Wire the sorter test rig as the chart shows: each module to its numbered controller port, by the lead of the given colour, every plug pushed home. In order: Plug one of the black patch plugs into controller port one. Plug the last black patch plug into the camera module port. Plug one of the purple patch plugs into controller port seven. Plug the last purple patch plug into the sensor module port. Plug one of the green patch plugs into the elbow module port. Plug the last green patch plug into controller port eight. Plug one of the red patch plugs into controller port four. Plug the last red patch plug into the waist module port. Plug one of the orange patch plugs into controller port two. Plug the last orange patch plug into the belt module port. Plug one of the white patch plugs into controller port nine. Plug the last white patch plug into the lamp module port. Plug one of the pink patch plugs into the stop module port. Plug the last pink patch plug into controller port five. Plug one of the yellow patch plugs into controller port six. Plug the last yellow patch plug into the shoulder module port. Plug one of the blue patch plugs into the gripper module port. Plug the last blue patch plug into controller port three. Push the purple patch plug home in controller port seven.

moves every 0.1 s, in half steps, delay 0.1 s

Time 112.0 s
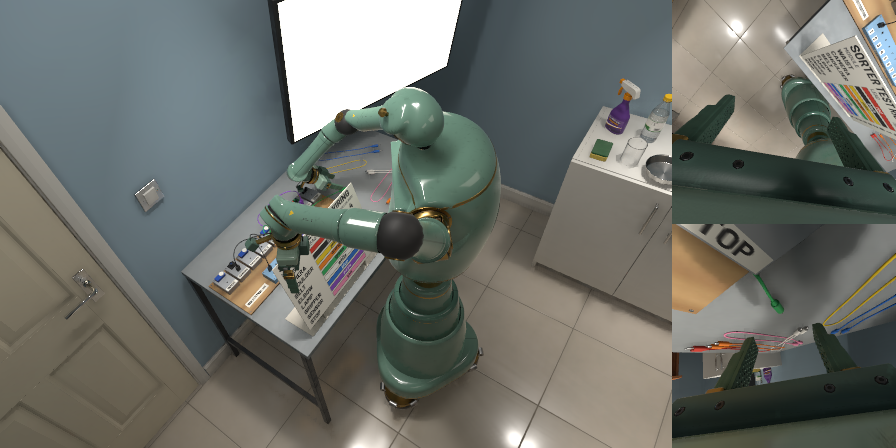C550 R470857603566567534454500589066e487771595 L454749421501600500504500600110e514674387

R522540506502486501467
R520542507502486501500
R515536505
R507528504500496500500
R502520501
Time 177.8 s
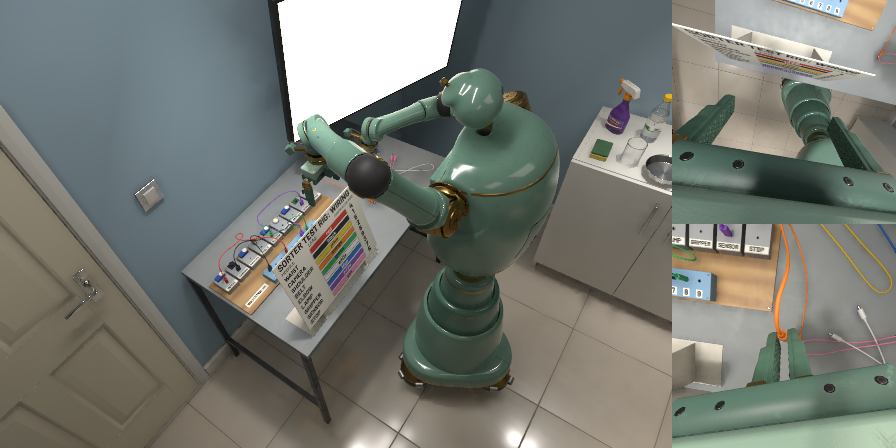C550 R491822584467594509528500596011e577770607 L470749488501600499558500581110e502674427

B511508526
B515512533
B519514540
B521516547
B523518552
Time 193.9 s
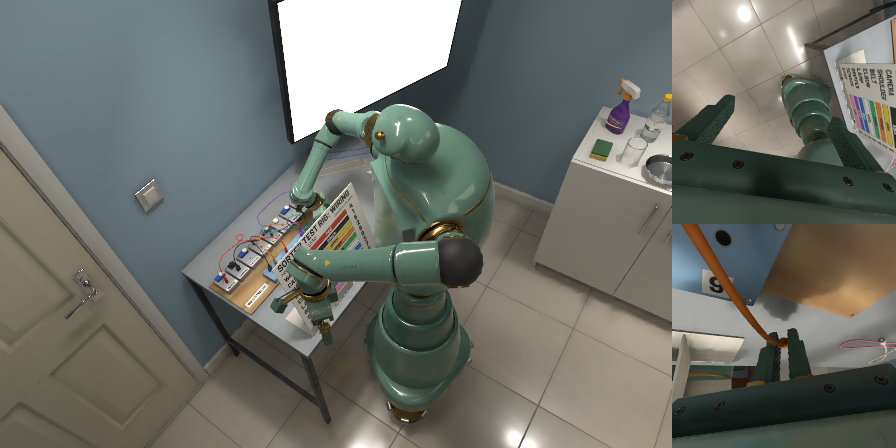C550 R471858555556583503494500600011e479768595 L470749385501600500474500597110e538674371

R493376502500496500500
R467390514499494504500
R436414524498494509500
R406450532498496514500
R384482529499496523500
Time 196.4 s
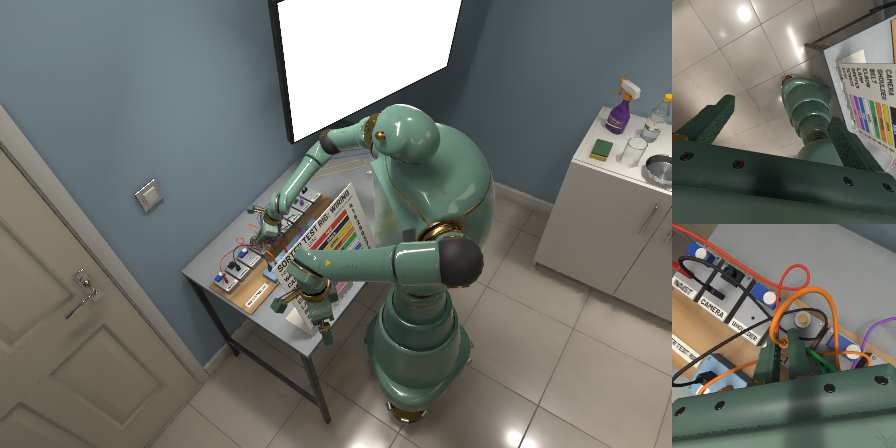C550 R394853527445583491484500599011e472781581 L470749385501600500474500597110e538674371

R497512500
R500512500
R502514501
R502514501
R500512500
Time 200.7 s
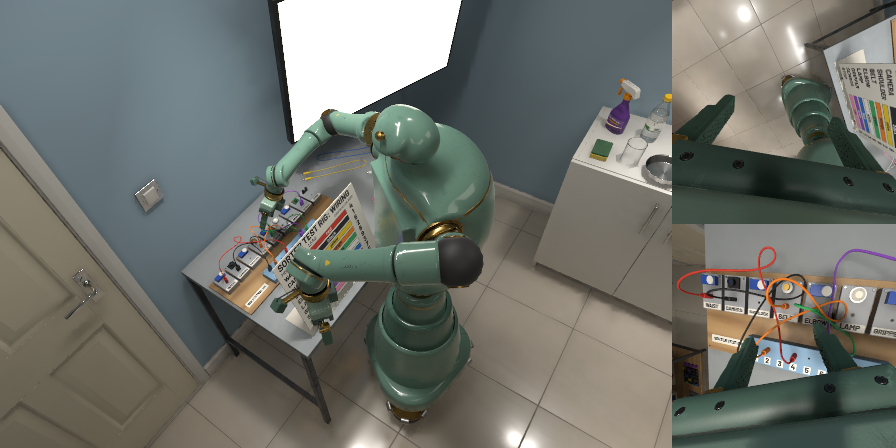C550 R407829531463592489528522593066e474768592 L470749386501600500475500597110e538674371

B494499465
B493499455
B492498446
B491498439
B489498432
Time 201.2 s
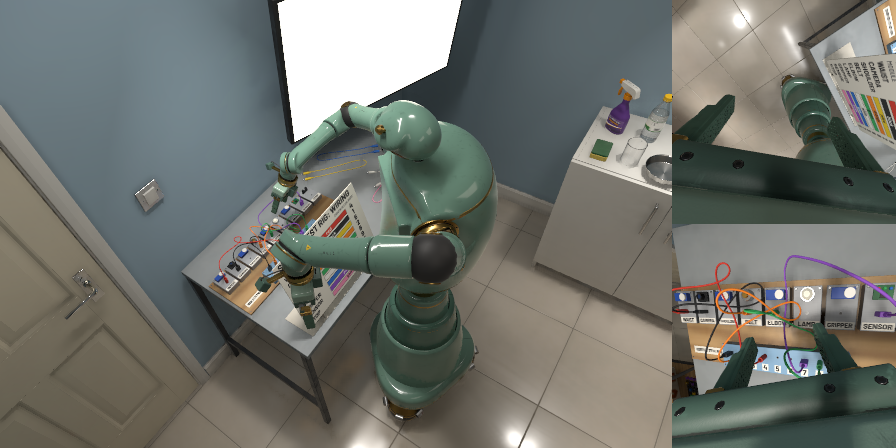C550 R419829552462592494541522589066e494768602 L460749398501600500489500599110e525674374

B488498426
B488498422
B488499420
R500500500 B488498419
B487498420
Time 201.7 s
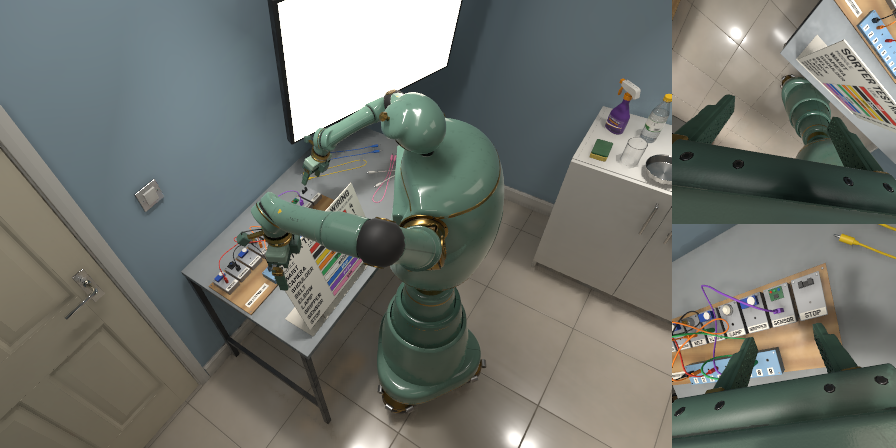C550 R449829585462592505563522574066e535768613 L447749426501600500516500599110e503674385

B487498422
B489498425
B490498429
B490499436
B491499444
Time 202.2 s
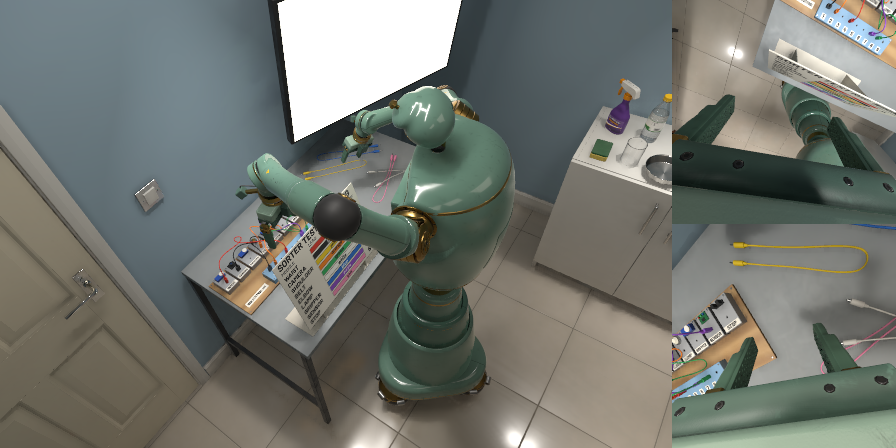C550 R489829609465592515582522553066e579768612 L442749457501600499544500590110e484674402

B492499453
B494499461
B496499471
B497499482
hold
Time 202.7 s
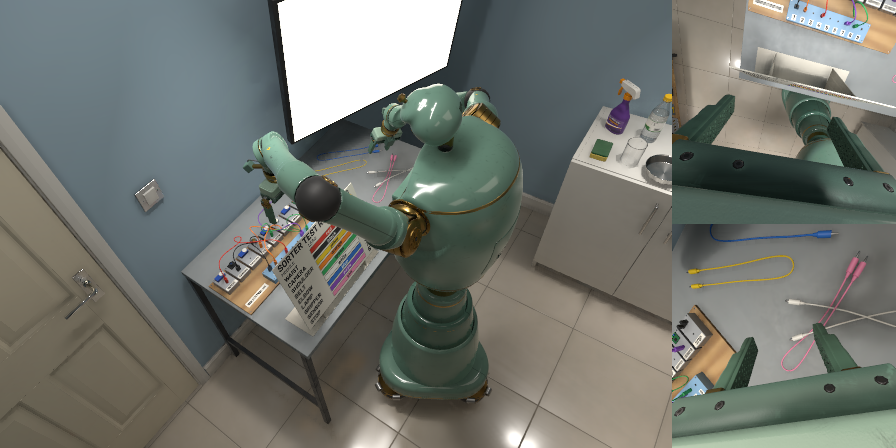C550 R514829618468592521589523539066e604768605 L443749475501600499558500582110e475674414

hold
hold
hold
hold
hold
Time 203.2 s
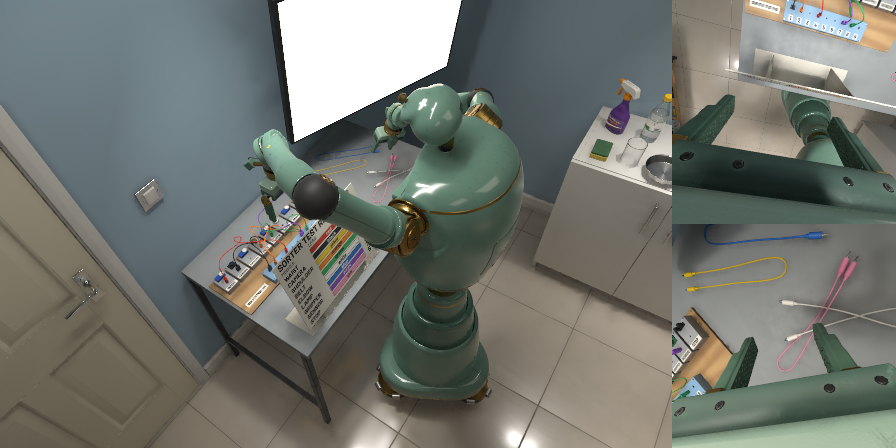C550 R516829618468592521590522538066e606768605 L443749477501600499559500581110e475674415

hold
hold
R511514499480520501500
R521530497462542504500
R522536496452550506500
R518536494449548506500
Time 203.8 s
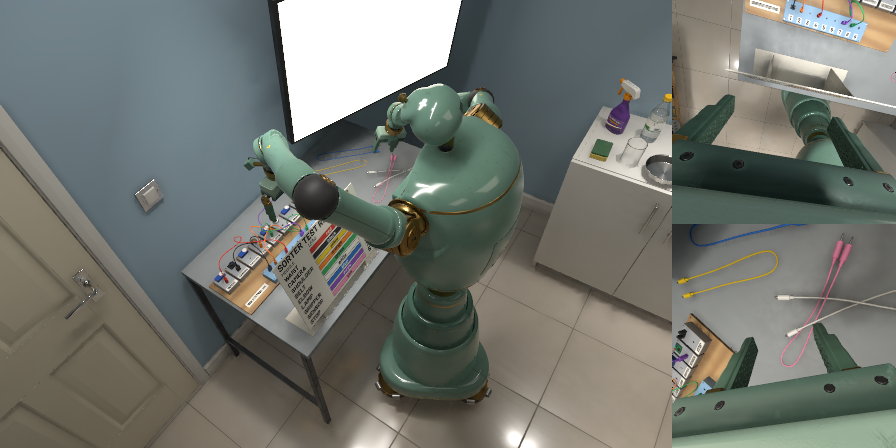C550 R518832618470594513594527521066e607768604 L444749477501600499559500581110e475674415

R514534496449546506500
R510532495451546508500
R508532494450544509500
R505530494448544511500
R502530494447542512500
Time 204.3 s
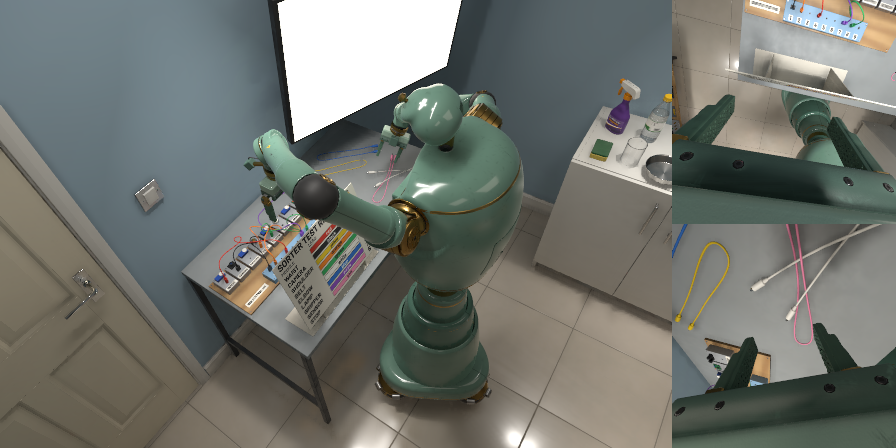C550 R522841617463591483589530465066e608770603 L444749477501600499559500581110e475674415

R498528493447540515500
R494528492446540517500
R492526491447538518500
R491520492454532516500
R490518494461526514500
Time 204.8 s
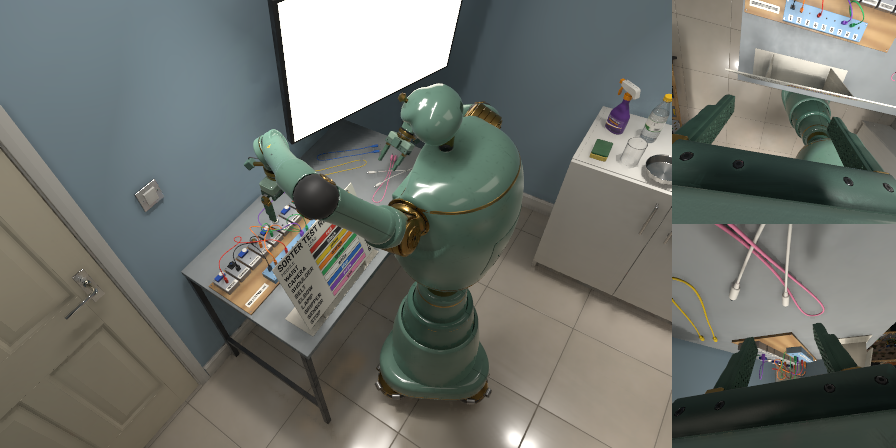C550 R521849615441570459565511425066e606779598 L444749477501600499559500581110e475674415

R487526491477516509500
R487536491492506503500
R490524494499502502500
hold
hold
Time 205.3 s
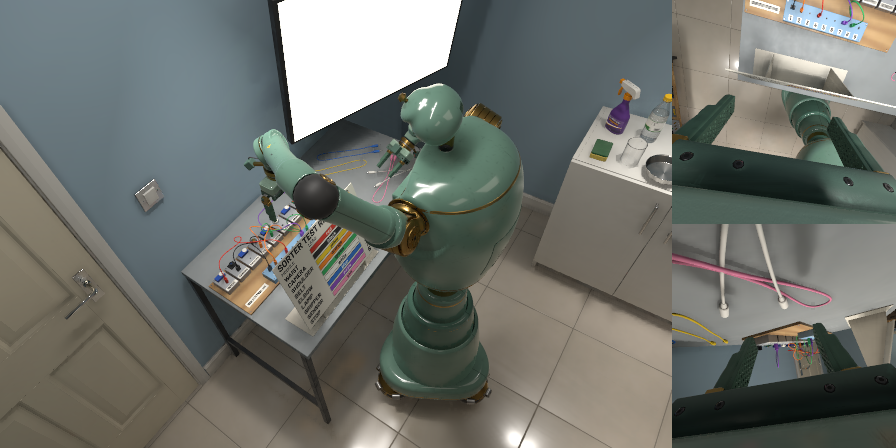C550 R518856613431557455554500416066e600787594 L444749477501600499559500581110e475674415

hold
R492510493500498500460
R483520486500498500460
R476526479500498500460
R477528480501498498487
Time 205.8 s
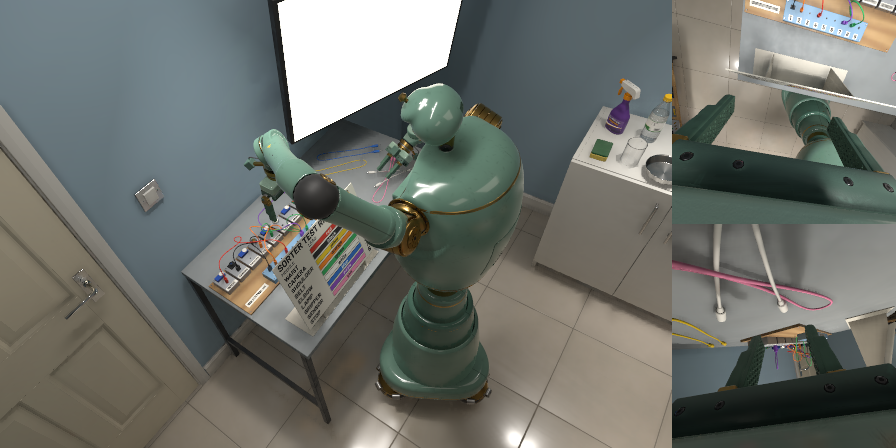C550 R517858612431557455555500416049e598788593 L444749477501600499559500581110e475674415

R480530483501496498500
R486528488
R491526495
R497522500
R495512506500504500500
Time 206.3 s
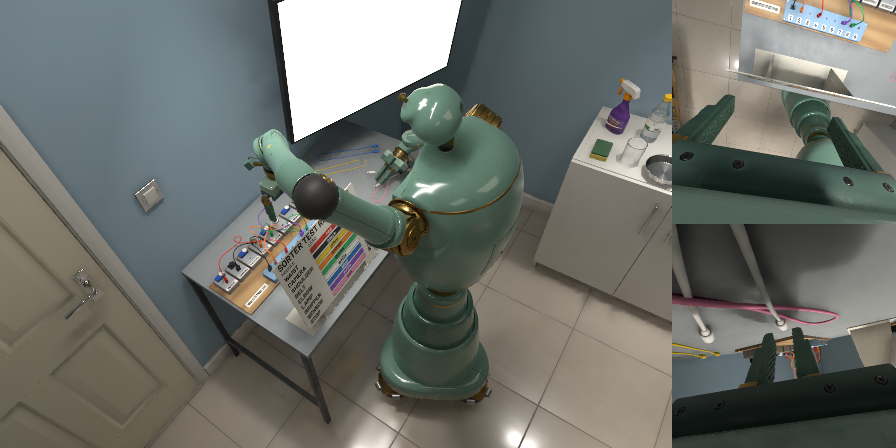C550 R512866607433558453557500418021e590792590 L444749477501600499559500581110e475674415

R492504512500510500500
R491500519500514500500
R491500519500516500500
hold
R500502503500504500500
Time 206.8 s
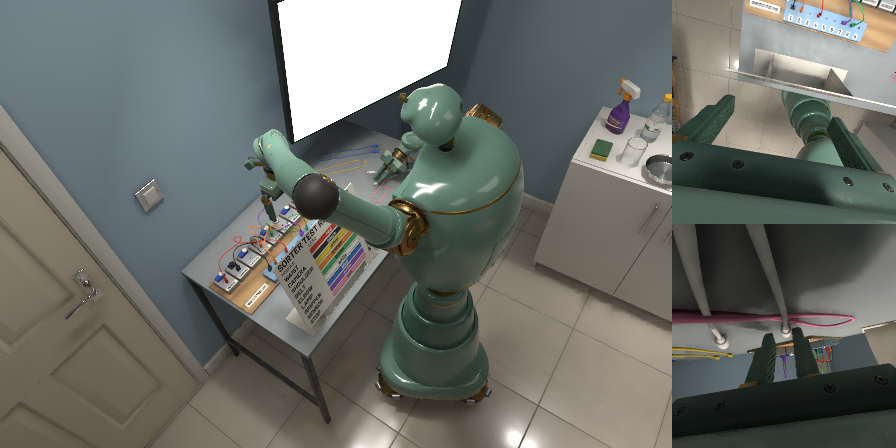C550 R510868611429557459549499413021e587793589 L444749477501600499559500581110e475674415

R500502500
hold
hold
hold
hold
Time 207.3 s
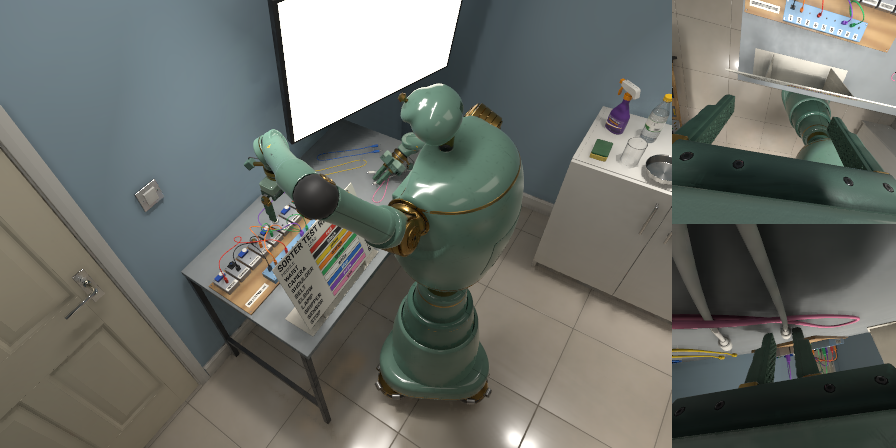C550 R510868611428557461547499412021e587793589 L444749477501600499559500581110e475674415

R503504497500510500500
R504508493498520499500
R505506494500516500500
R504502495500506500500
hold
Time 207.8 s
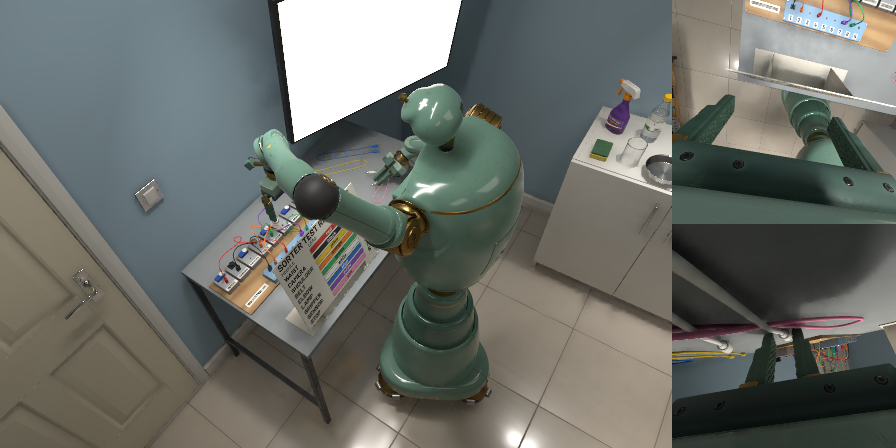C550 R510869610424557468538499408020e593794587 L444749477501600499559500581110e475674415

hold
R501502498500500500480
hold
hold
hold
hold
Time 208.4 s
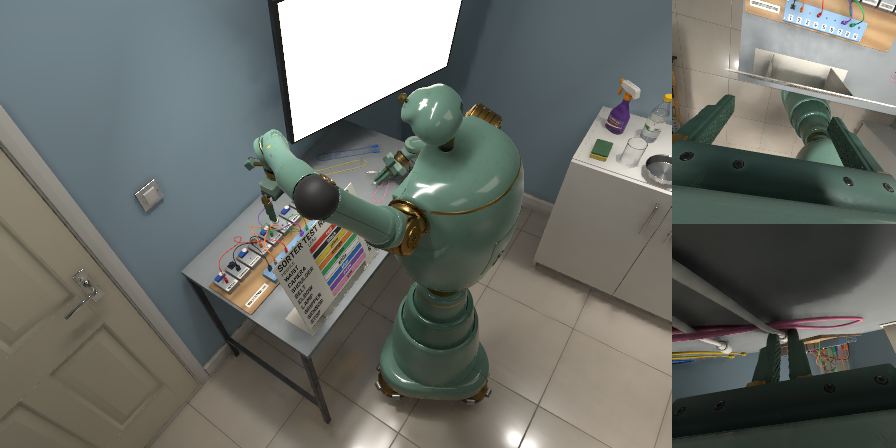C550 R510869610424557468538499408010e594794587 L444749477501600499559500581110e475674415

hold
R502478501
R504448501501498498500
R515418505504488493500
R526402510506474487500
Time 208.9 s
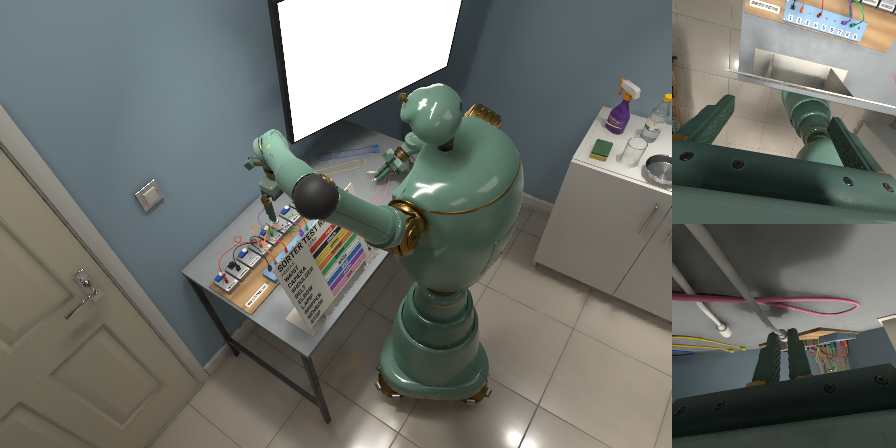C550 R511862611426558468539499408010e599792589 L444749477501600499559500581110e475674415

R540396518511462481500
R551402523514452475500
R560406528519446472500
R562406533524442473500
R556406530528440474500
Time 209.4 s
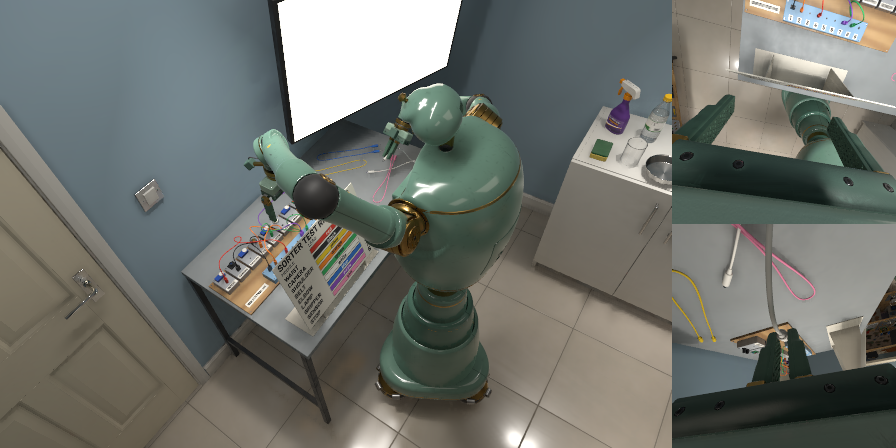C550 R521839616450574455567500426010e605772603 L444749477501600499559500581110e475674415

R547406525531440477500
R538408523533440481500
R530408521534440485500
R522408517536440489500
R518408516536440492500
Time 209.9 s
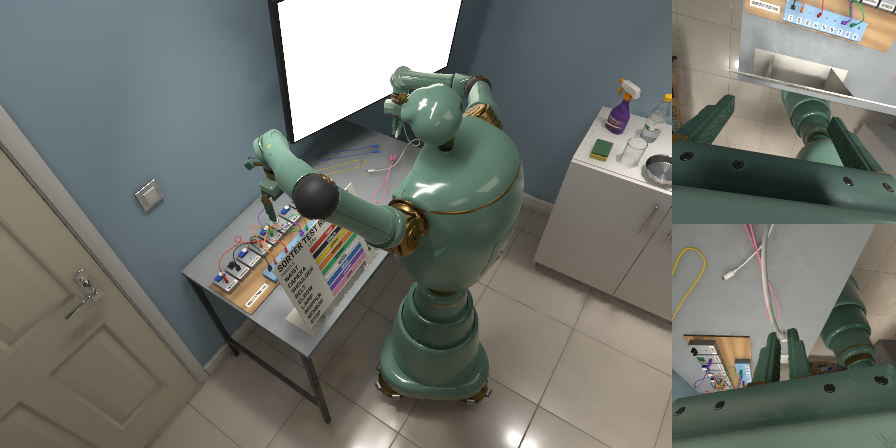C550 R533812623491594467597501477010e604758609 L444749477501600499559500581110e475674415

R517406517538440496500
R514406517537440500500
R511404518537440506500
R508404518537440509500
R507400517535442512500
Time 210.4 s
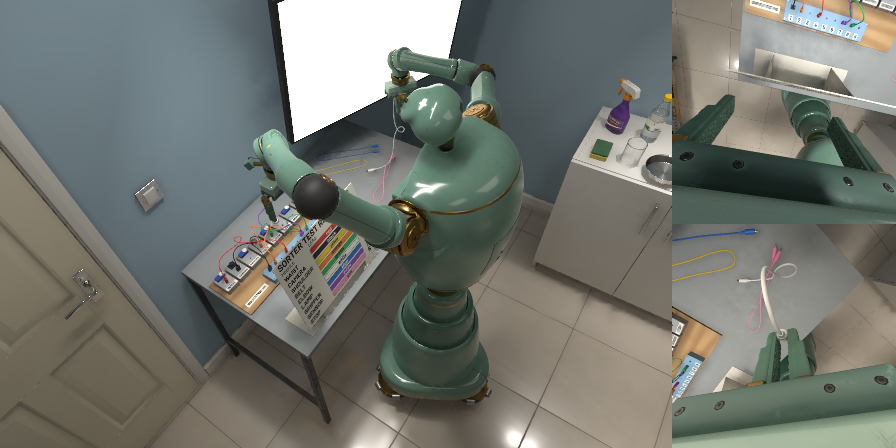C550 R537790627500600497597500526010e606748611 L444749477501600499559500581110e475674415

R505398515532442515500
R504396514530442521500
R504392511527442524500
R505386510525442527500
R503386508520446528500
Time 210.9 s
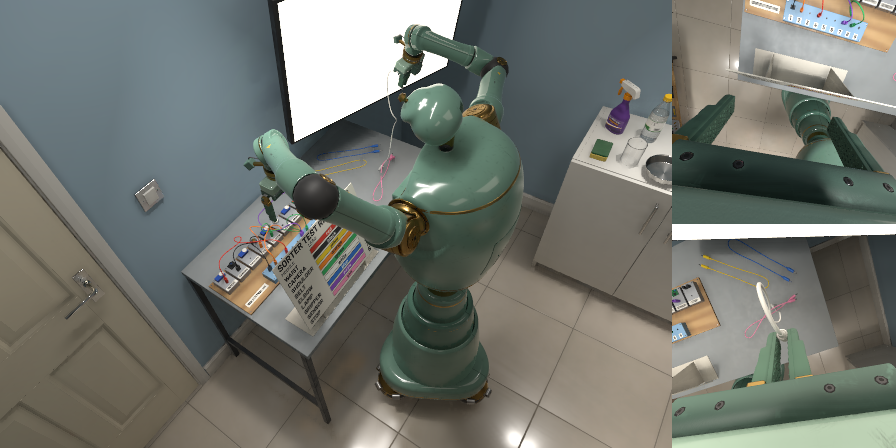C550 R538759631475594522565499576010e615740609 L444749477501600499559500581110e475674415

R502396507516454524500
R503412505511464520500
R502432504508474515500
R503450503504484511500
R502470501502492507500
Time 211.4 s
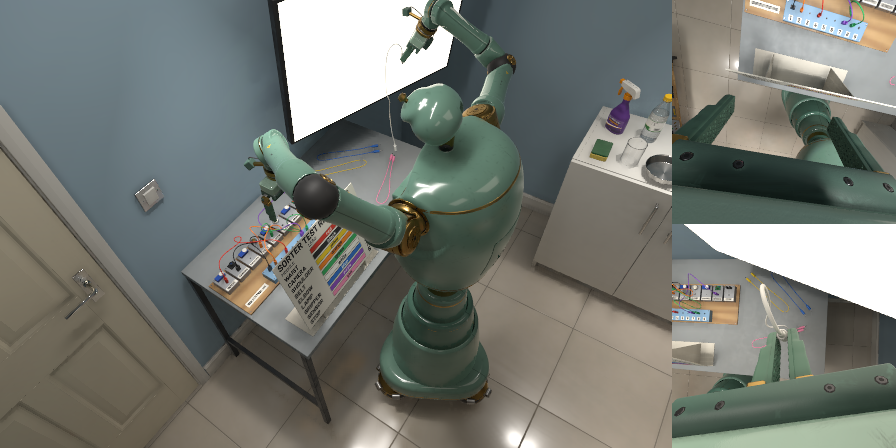C550 R539737633451585520537499593011e620736607 L444749477501600499559500581110e475674415

hold
hold
hold
hold
hold
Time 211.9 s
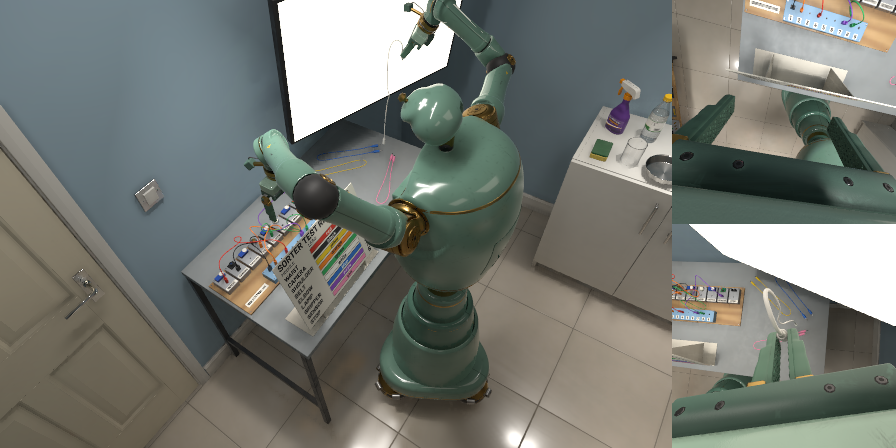C550 R539733633448583519534500594011e619736607 L444749477501600499559500581110e475674415

hold
hold
hold
hold
hold
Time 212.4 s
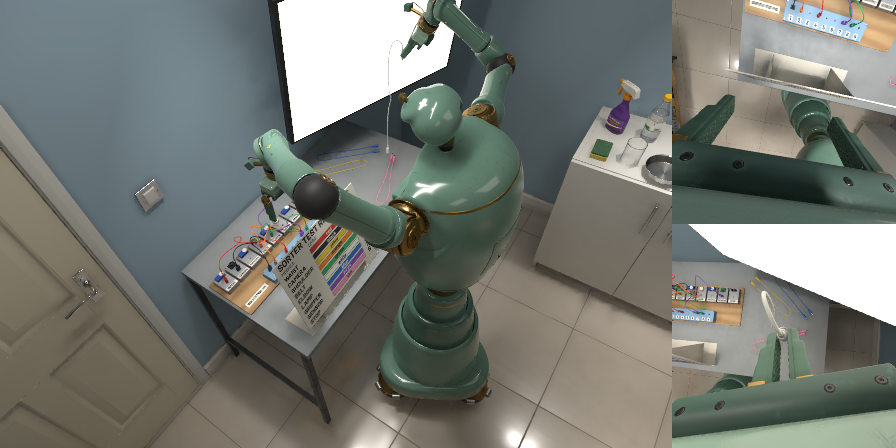C550 R539733633448583519534500594011e619736607 L444749477501600499559500581110e475674415

hold
hold
hold
hold
hold
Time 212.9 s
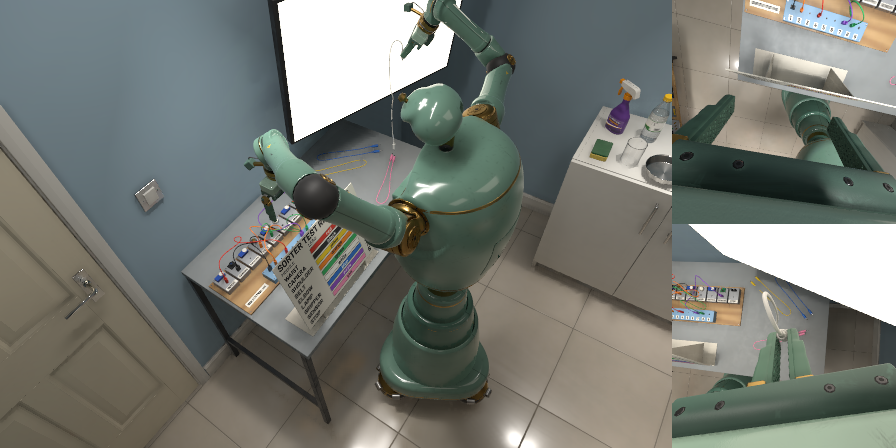C550 R539733633448583519534500594011e619736607 L444749477501600499559500581110e475674415

hold
hold
hold
hold
hold
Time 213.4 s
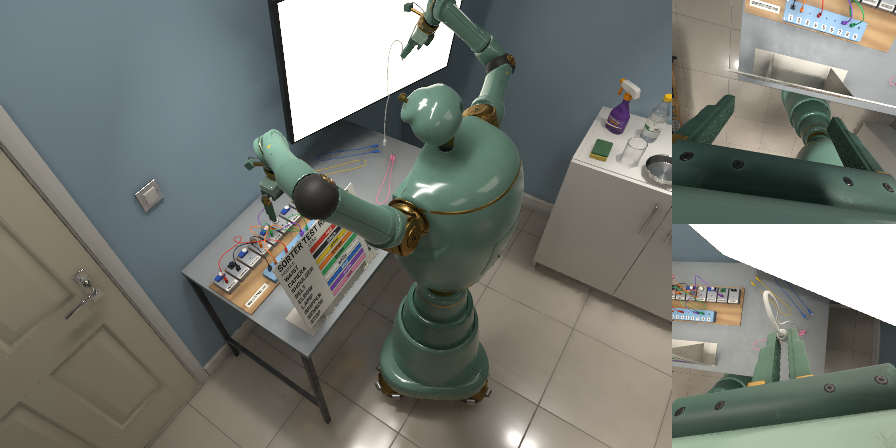C550 R539733633448583519534500594011e619736607 L444749477501600499559500581110e475674415

hold
hold
hold
hold
hold
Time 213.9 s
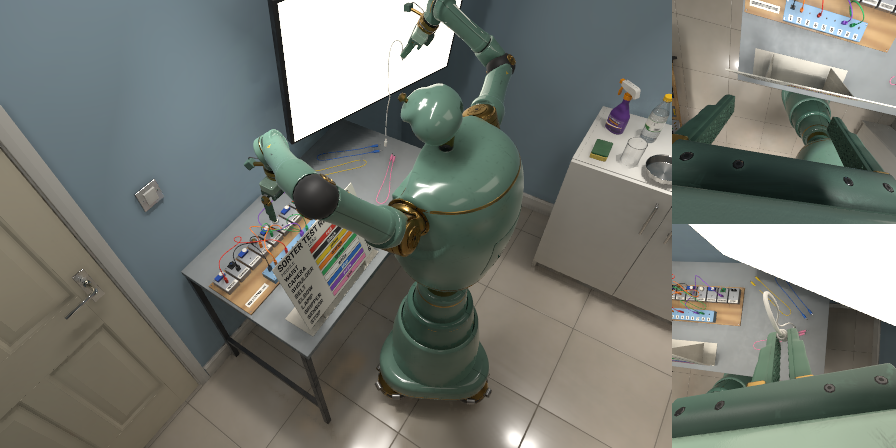C550 R539733633448583519534500594011e619736607 L444749477501600499559500581110e475674415

hold
hold
hold
hold
hold
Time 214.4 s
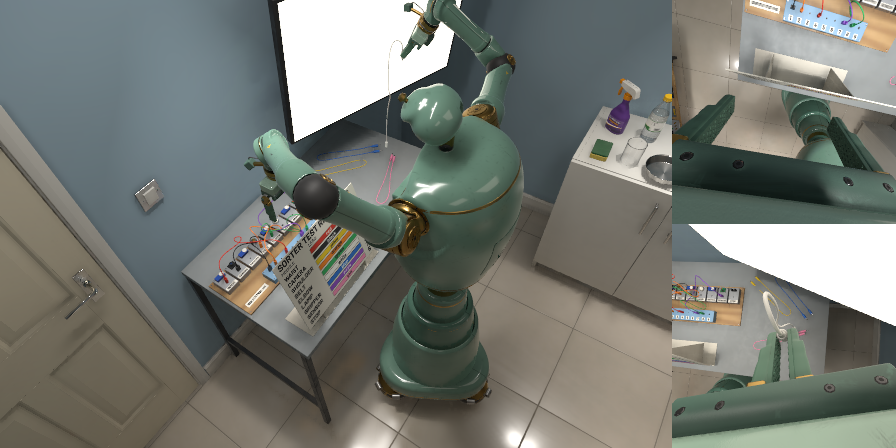C550 R539733633448583519534500594011e619736607 L444749477501600499559500581110e475674415

hold
hold
hold
hold
hold
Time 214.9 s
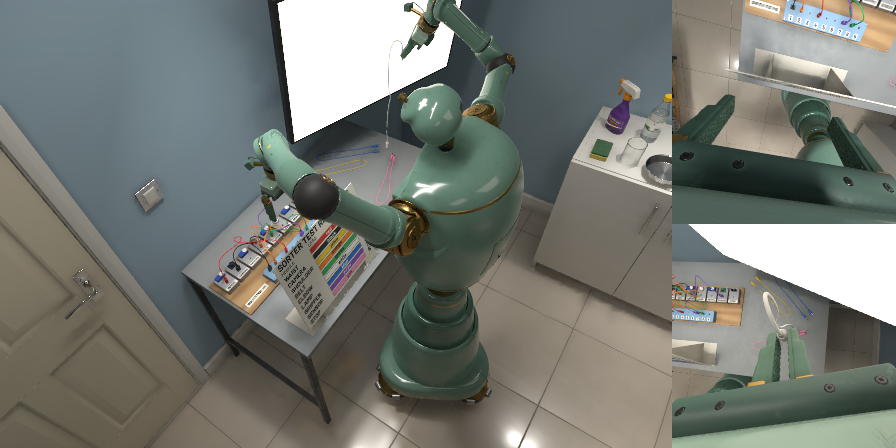C550 R539733633448583519534500594011e619736607 L444749477501600499559500581110e475674415

hold
hold
hold
hold
hold
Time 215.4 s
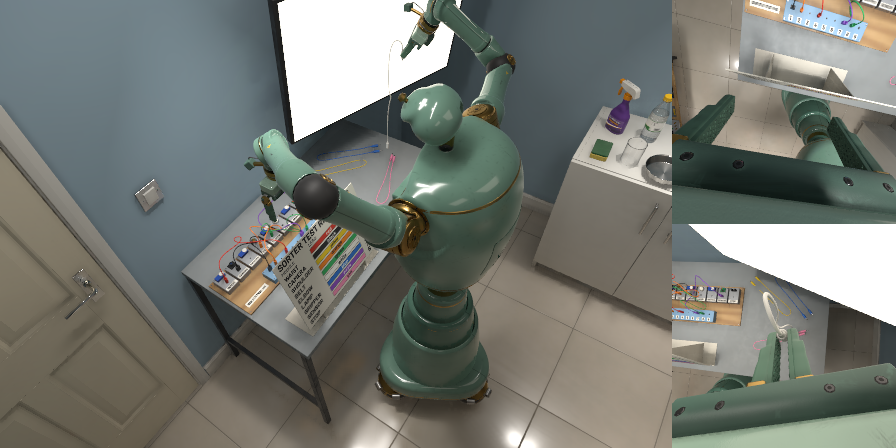C550 R539733633448583519534500594011e619736607 L444749477501600499559500581110e475674415

hold
hold
hold
hold
hold
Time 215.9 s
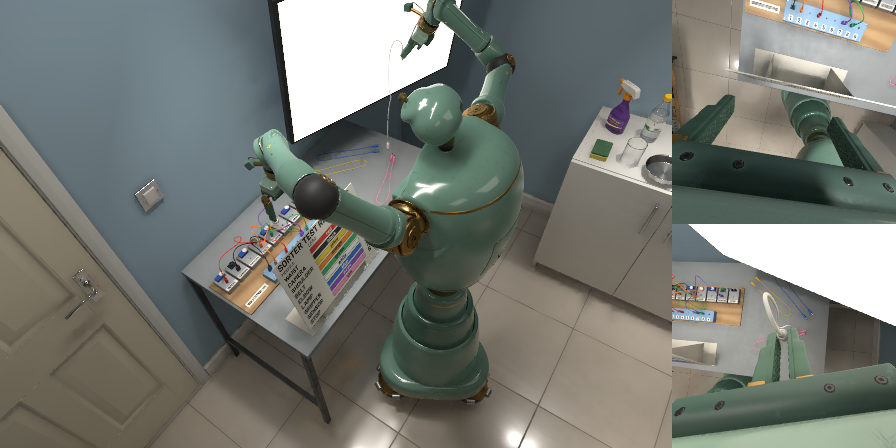C550 R539733633448583519534500594011e619736607 L444749477501600499559500581110e475674415

hold
hold
hold
hold
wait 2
R485504484
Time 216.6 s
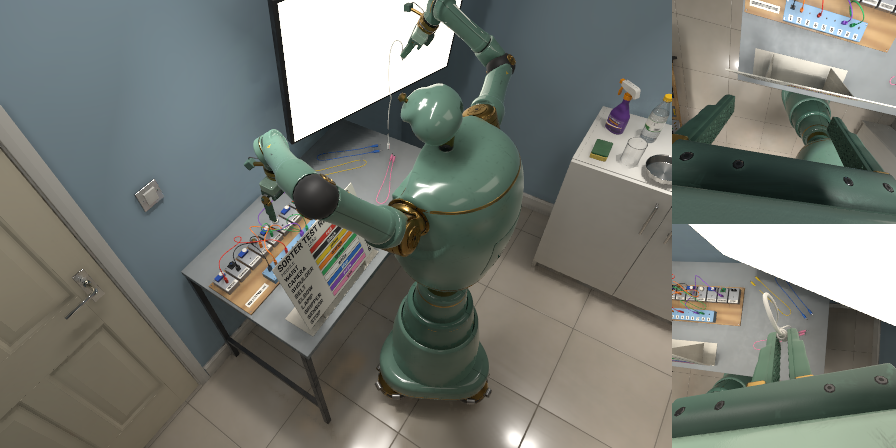C550 R539733633448583519534500594011e619736607 L444749477501600499559500581110e475674415

R465512467
R444520449e457518516
R432526435498498499500
R426532430
R426536430
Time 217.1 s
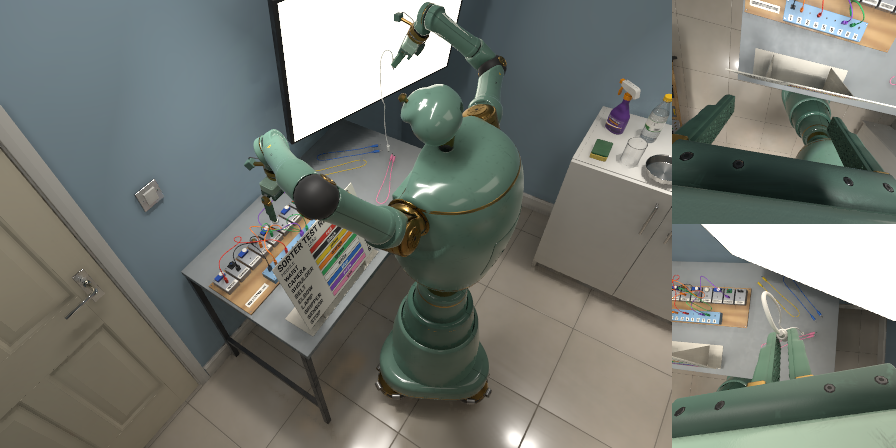C550 R528737623449584519534500594010e611739610 L444749477501600499559500581110e475675415

R429544436
R432552438
R434562442e436536503
R435566446500500500500e439542500
R438570449e439544494
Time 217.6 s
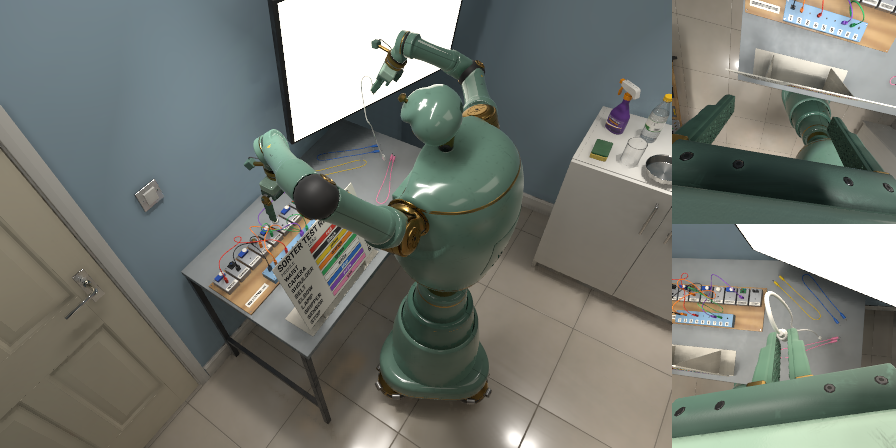C550 R509750606449584518533500594010e595745613 L444749477501600499559500581110e475675415

R440570448e440546490
R441570449e442548487
R441568452e441548483
R443566453e442550479
R449560455e447546475
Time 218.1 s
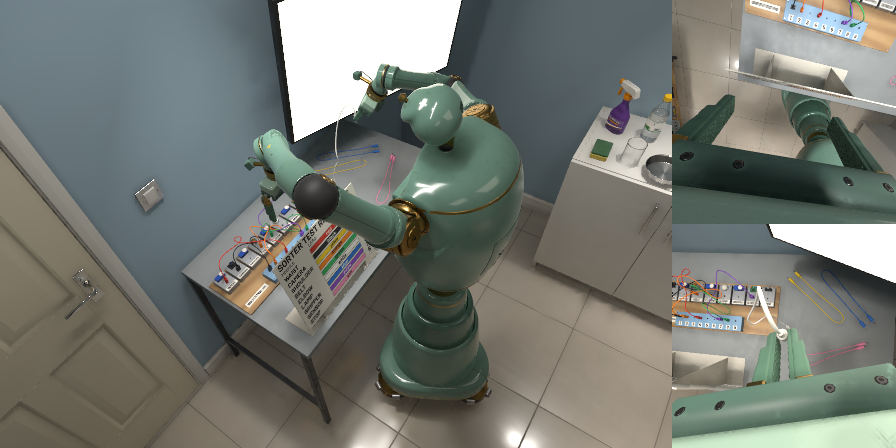C550 R493769592449584518533500594010e579757610 L444749477501600499559500581110e475674415

R468536472
hold
hold
hold
R500500500
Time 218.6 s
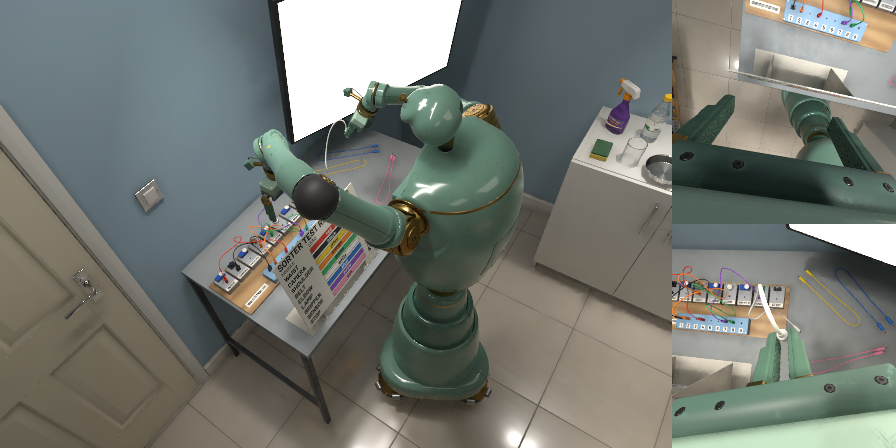C550 R486777586449584518533500594011e571764607 L444749477501600499559500581110e475675415

hold
R498502499
R488514490500498500500
R471530475500496500500
R450552460500490500500
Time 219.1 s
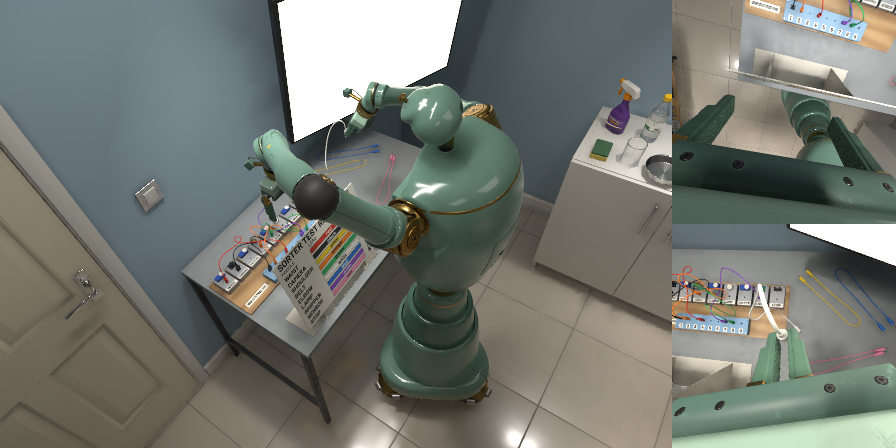C550 R485779585449584518533500594010e570765606 L444749477501600499559500581110e475675415

R435568446502484501500
R429578441500478503500
R429576438500476503500
R429578438500474503500
R429578438500474503500
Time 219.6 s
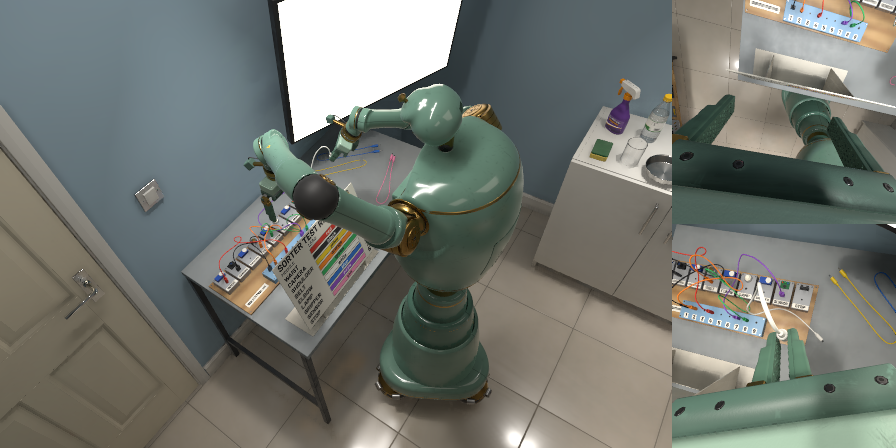C550 R468796572447584510518500598010e559777595 L444749477501600499559500581110e475675415

R428578440500474503500
R431580440499474504500
R438586446499474504500
R449596455499476504500
R465604470500482503500
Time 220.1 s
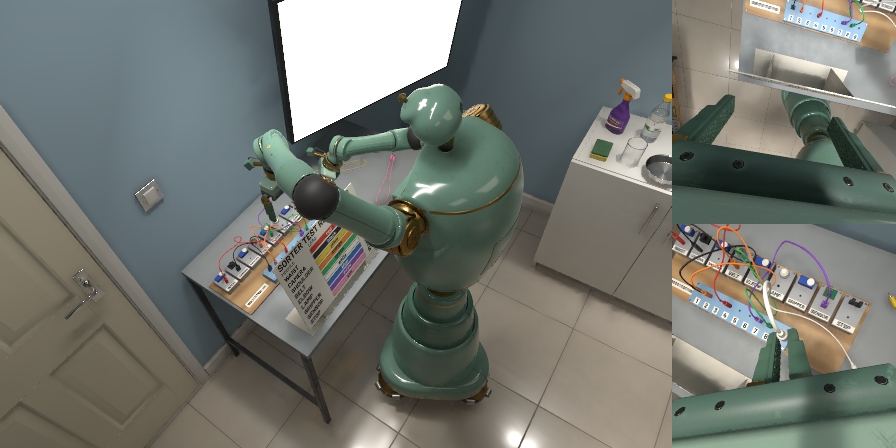C550 R449818556445583496494500600010e548785581 L443749477501600499559500581110e475675415

R482612481500486503500
R494604492500492503500
R500590500
R502570501
R503554503
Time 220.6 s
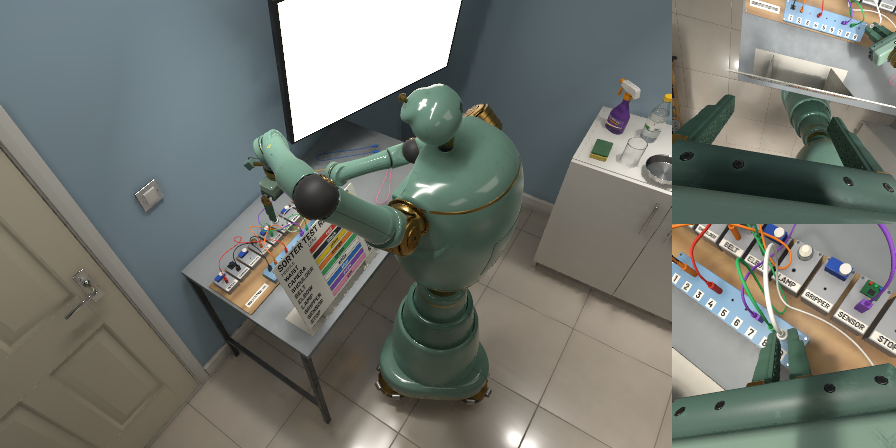C550 R444846551444582490483500599010e545791571 L444749477501600499559500581110e475675415

R502530501
R502510501
hold
hold
R499502502
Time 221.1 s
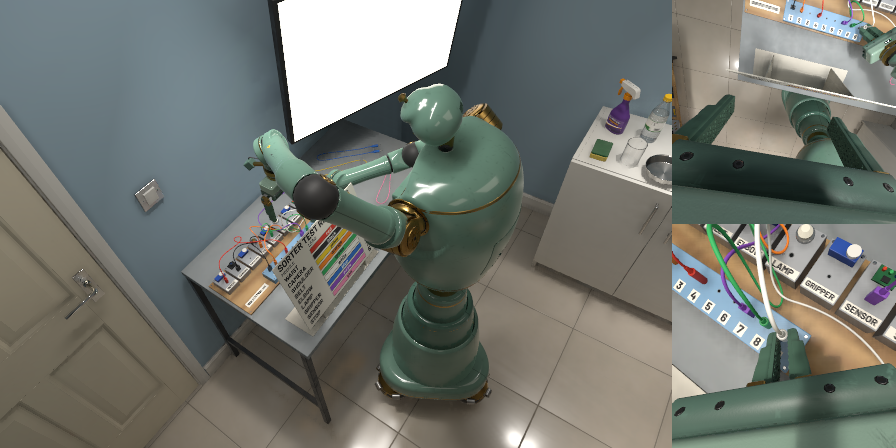C550 R444853551444582491483500599010e545792569 L444749477501600499559500581110e475675415

R497506500500500503500
R498510499
R500512500
R500512500
R501514498
